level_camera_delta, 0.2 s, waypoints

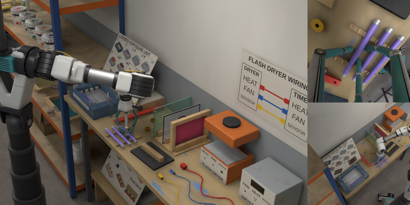R -121 1309 1931, 1 100 0, -84 1 -55, 34, tips 0 -23 200, 20 12 199, -20 12 199. Base. Camera 1331, 1 50 86, 100 -1 0

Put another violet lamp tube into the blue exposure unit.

R500500500500500500492t500513499i500500500m500500500
